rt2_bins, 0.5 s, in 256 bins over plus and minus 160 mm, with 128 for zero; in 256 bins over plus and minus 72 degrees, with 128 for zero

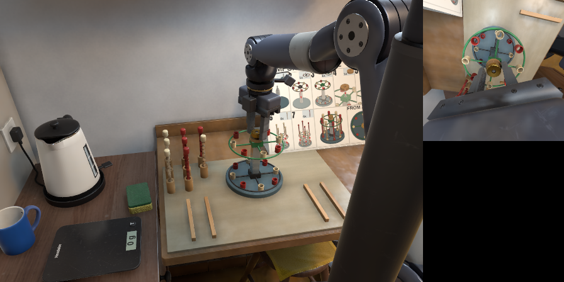R 503 253 175, 0 0 -100, -72 -70 0, 38. Base. Camera -265 261 623, 84 13 -53, 14 -99 -2

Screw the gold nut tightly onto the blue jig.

0 128 128 128 128 128 231 167 128 128 128
